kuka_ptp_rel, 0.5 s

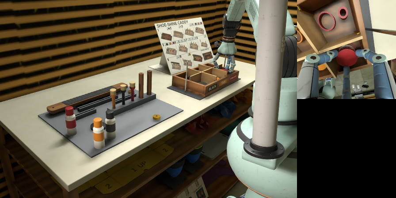R joints 48 51 70 7 54 87, 398 -471 66, 0 -1 -100, -76 -65 1, 52, tips 0 -33 146, 30 17 147, -29 17 147. Torso joints 271. Base. Camera -281 782 527, 64 -64 -43, -70 -71 2

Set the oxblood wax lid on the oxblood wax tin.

PTP_REL {A1 0.01, A2 0.00, A3 0.06, A4 0.01, A5 -0.06, A6 -0.01}
GRIP(56.9)
SET_thumb({thumb_x 0.0, thumb_y -8.6, thumb_z 1.4})
SET_index({index_x 11.6, index_y 6.4, index_z 2.5})
SET_middle({middle_x -10.9, middle_y 6.2, middle_z 2.1})
